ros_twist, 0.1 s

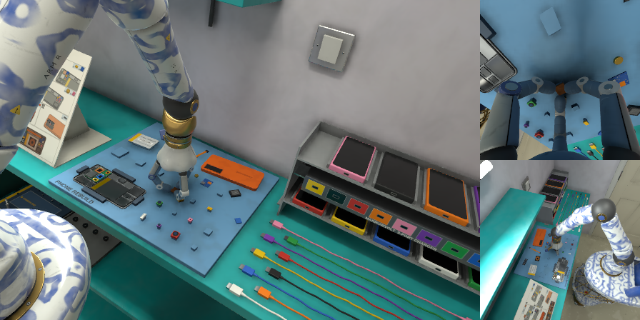R 473 -34 821, 0 0 -100, 48 -88 0, 16, tips 0 -16 133, 14 8 133, -14 8 134. Base. Camera -34 -390 1375, 76 30 -57, 47 -87 17

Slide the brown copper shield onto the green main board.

twist: {linear: {x: 0.000, y: 0.000, z: 0.024}, angular: {x: 0.00, y: 0.00, z: 0.00}}
gripper: {position: 0.001}
thumb: {thumb_x: 0.000, thumb_y: 0.000, thumb_z: 0.000}
index: {index_x: 0.000, index_y: 0.000, index_z: 0.000}
middle: {middle_x: 0.000, middle_y: 0.000, middle_z: 0.000}
cmd_vel: {linear: {x: 0.000, y: 0.000}, angular: {z: 0.00}}
